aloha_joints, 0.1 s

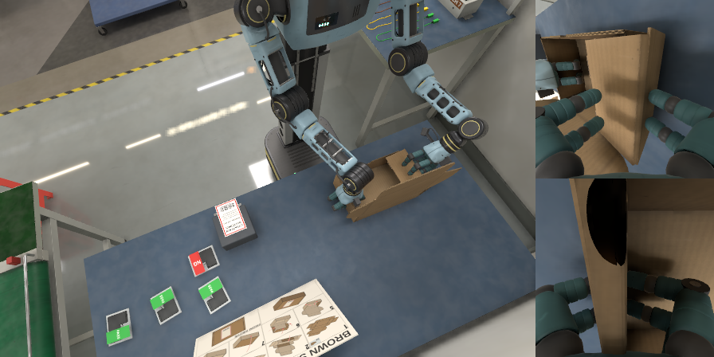R joints 33 -4 -21 53 8 -85 -71, 528 -112 800, 0 0 -100, 1 100 0, 3, tips 19 -13 108, 19 6 108, -19 6 108, -19 -13 108. L joints 29 -4 11 64 32 -96 -96, 530 120 873, 1 -65 -76, 2 76 -65, 48, tips 19 32 116, 19 -32 116, -19 -32 116, -19 32 116. Torso joints 797. Base. Camera 764 -430 1811, -39 9 -92, 37 93 -7
[0.501, -0.065, 0.184, 1.122, 0.556, -1.680, -1.671, 0.43, 0.019, 0.032, 0.116, 0.019, -0.032, 0.116, -0.019, -0.032, 0.116, -0.019, 0.032, 0.116, 0.584, -0.072, -0.362, 0.917, 0.137, -1.492, -1.233, 0.03, 0.019, -0.013, 0.108, 0.019, 0.006, 0.108, -0.019, 0.006, 0.108, -0.019, -0.013, 0.108, 0.797, 0.000, 0.000, 0.000]

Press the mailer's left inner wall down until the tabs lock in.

[0.499, -0.109, 0.087, 1.172, 0.410, -1.666, -1.571, 0.43, 0.019, 0.032, 0.115, 0.019, -0.032, 0.116, -0.019, -0.032, 0.116, -0.019, 0.032, 0.116, 0.591, -0.075, -0.360, 0.881, 0.140, -1.468, -1.238, 0.00, 0.019, -0.005, 0.102, 0.019, -0.004, 0.099, -0.019, -0.004, 0.099, -0.019, -0.001, 0.099, 0.796, 0.000, 0.000, 0.000]
